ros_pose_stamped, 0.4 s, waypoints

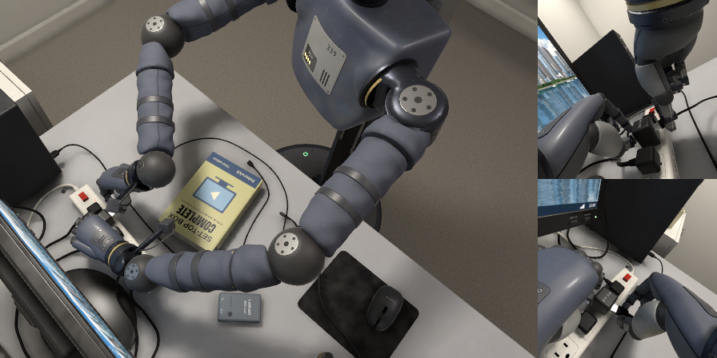R 616 2 60, 18 12 -98, 52 -85 -1, 3, tips 15 34 124, 16 59 125, 7 45 63, -10 43 56, -22 42 51. L 677 32 64, 18 -53 -83, -44 71 -55, 0, tips 14 -37 124, 16 -56 126, 6 -43 74, -10 -40 66, -21 -39 59. Base. Camera 565 522 1028, -27 -40 -88, -89 45 7
right_pose: {position: {x: 0.6162, y: 0.0018, z: 0.0605}, orientation: {x: -0.957, y: -0.267, z: -0.105, w: 0.034}}
right_gripper: {position: 0.0029}
right_thumb: {thumb_x: 0.0152, thumb_y: 0.0338, thumb_z: 0.1243}
right_index: {index_x: 0.0161, index_y: 0.0587, index_z: 0.1255}
right_middle: {middle_x: 0.0066, middle_y: 0.0447, middle_z: 0.0626}
right_ring: {ring_x: -0.0100, ring_y: 0.0430, ring_z: 0.0557}
right_little: {little_x: -0.0220, little_y: 0.0420, little_z: 0.0509}
left_pose: {position: {x: 0.6771, y: 0.0317, z: 0.0643}, orientation: {x: -0.244, y: 0.924, z: -0.295, w: 0.021}}
left_gripper: {position: 0.0000}
left_thumb: {thumb_x: 0.0143, thumb_y: -0.0372, thumb_z: 0.1242}
left_index: {index_x: 0.0160, index_y: -0.0560, index_z: 0.1258}
left_middle: {middle_x: 0.0063, middle_y: -0.0433, middle_z: 0.0742}
left_ring: {ring_x: -0.0099, ring_y: -0.0405, ring_z: 0.0660}
left_little: {little_x: -0.0215, little_y: -0.0393, little_z: 0.0593}
base: {forward: 0.0000, left: 0.0000, turn_left: 0.000}

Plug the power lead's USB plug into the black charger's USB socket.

right_pose: {position: {x: 0.6171, y: 0.0046, z: 0.0604}, orientation: {x: -0.968, y: -0.224, z: -0.106, w: 0.030}}
right_gripper: {position: 0.0000}
right_thumb: {thumb_x: 0.0171, thumb_y: 0.0505, thumb_z: 0.1185}
right_index: {index_x: 0.0192, index_y: 0.0410, index_z: 0.1183}
right_middle: {middle_x: 0.0066, middle_y: 0.0448, middle_z: 0.0626}
right_ring: {ring_x: -0.0101, ring_y: 0.0431, ring_z: 0.0553}
right_little: {little_x: -0.0217, little_y: 0.0420, little_z: 0.0510}
left_pose: {position: {x: 0.6769, y: 0.0319, z: 0.0641}, orientation: {x: -0.244, y: 0.923, z: -0.295, w: 0.020}}
left_thumb: {thumb_x: 0.0147, thumb_y: -0.0372, thumb_z: 0.1242}
left_index: {index_x: 0.0157, index_y: -0.0562, index_z: 0.1258}
left_middle: {middle_x: 0.0063, middle_y: -0.0433, middle_z: 0.0744}
left_ring: {ring_x: -0.0100, ring_y: -0.0402, ring_z: 0.0665}
left_little: {little_x: -0.0212, little_y: -0.0393, little_z: 0.0593}
